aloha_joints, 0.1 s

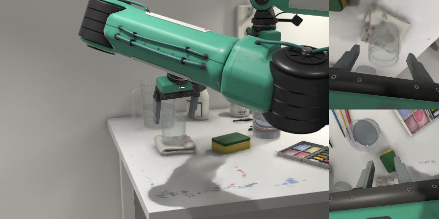R joints 99 1 -90 56 98 -94 -39, 701 53 206, 1 1 -100, -100 -6 -1, 40. L joints 108 43 -120 89 88 -62 57, 718 303 99, 32 5 -95, -18 98 -1, 95. Torso joints 505. Camera -698 634 516, 94 -20 -26, -22 -98 -3
[1.885, 0.745, -2.088, 1.549, 1.530, -1.080, 0.997, 0.86, 1.736, 0.026, -1.575, 0.974, 1.707, -1.648, -0.673, 0.36, 0.505]

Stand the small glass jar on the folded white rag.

[1.962, 0.775, -2.076, 1.608, 1.564, -1.146, 1.001, 0.86, 1.737, 0.025, -1.575, 0.974, 1.707, -1.648, -0.673, 0.36, 0.505]
